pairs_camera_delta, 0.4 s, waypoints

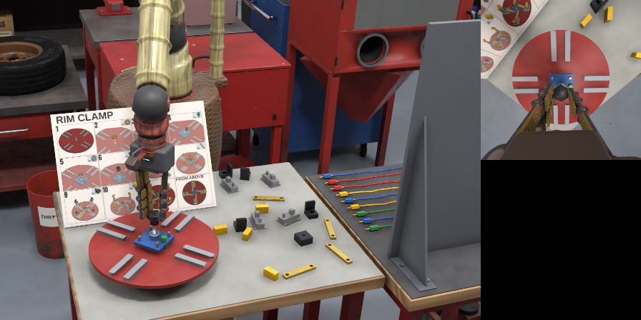R -205 120 1651, -3 88 48, 91 22 -34, 30. Base. Camera 1041, 4 -88 -47

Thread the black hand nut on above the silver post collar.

position x=-1 y=+6 z=+1 rotation rx=-0.5 ry=-0.2 rz=+0.2 grip=-9 | base forward=+0 left=+0 turn_left=+0.0
